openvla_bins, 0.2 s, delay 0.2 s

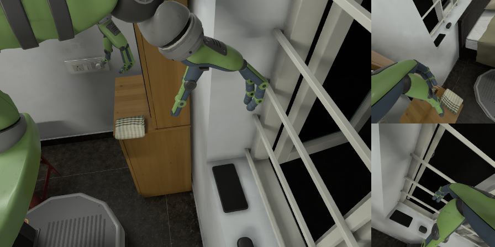R 50 -32 481, 3 66 75, 99 -13 8, 118, tips 15 -28 141, 23 110 144, 6 110 144. L -251 -205 917, -23 59 77, -90 -44 6, 54, tips 15 -3 146, 23 -72 144, 6 -73 144. Camera 1620, -3 -66 -76

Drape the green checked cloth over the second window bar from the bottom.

128 128 128 128 128 128 255 128 128 128 128 128 128 128 128 128 129 144 149 124 143 148 92 128 126 128 128 126 129 128 127 129
